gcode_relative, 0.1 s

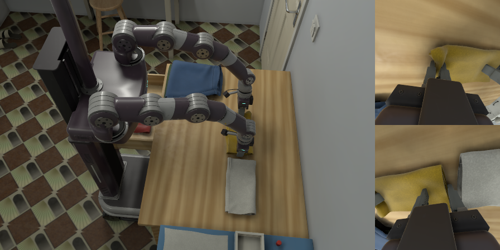R 579 -44 819, -1 15 -99, -2 -99 -15, 50. L 582 152 818, 0 -27 -96, 0 -96 27, 14. Base. Camera 414 -830 2140, -6 56 -83, 100 9 -1

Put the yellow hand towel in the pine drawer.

T1 G91 G1 X0.1 Y0.5 Z-0.4 A0.2 B0.0 C0.0 S49.9
T2 G91 G1 X0.0 Y0.0 Z0.0 A0.0 B0.0 C0.0 S7.1
